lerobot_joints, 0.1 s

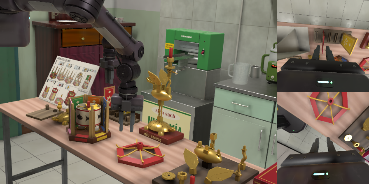R joints 91 50 -123 96 -57 -2 66, 460 -280 932, 0 0 -100, 93 -37 0, 26. L joints 92 46 -125 72 -57 12 -33, 541 360 946, 1 -3 -100, 46 -89 3, 20. Torso joints 877. Base. Camera 129 -1418 1392, 30 92 -26, 95 -30 4
{"right_j1.pos": 90.9, "right_j2.pos": 50.0, "right_j3.pos": -123.0, "right_j4.pos": 95.6, "right_j5.pos": -57.4, "right_j6.pos": -2.4, "right_j7.pos": 66.2, "right_grip.pos": 24, "left_j1.pos": 92.0, "left_j2.pos": 46.3, "left_j3.pos": -124.6, "left_j4.pos": 72.5, "left_j5.pos": -56.7, "left_j6.pos": 12.0, "left_j7.pos": -33.4, "left_grip.pos": 18, "t1.pos": 876.7, "forward.pos": 0.0, "left.pos": 0.0, "turn_left.pos": 0.0}

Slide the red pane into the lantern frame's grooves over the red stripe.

{"right_j1.pos": 90.9, "right_j2.pos": 49.9, "right_j3.pos": -123.0, "right_j4.pos": 95.6, "right_j5.pos": -57.4, "right_j6.pos": -2.4, "right_j7.pos": 66.2, "right_grip.pos": 24, "left_j1.pos": 91.6, "left_j2.pos": 46.2, "left_j3.pos": -124.6, "left_j4.pos": 72.2, "left_j5.pos": -56.5, "left_j6.pos": 12.0, "left_j7.pos": -33.4, "left_grip.pos": 18, "t1.pos": 876.7, "forward.pos": 0.0, "left.pos": 0.0, "turn_left.pos": 0.0}
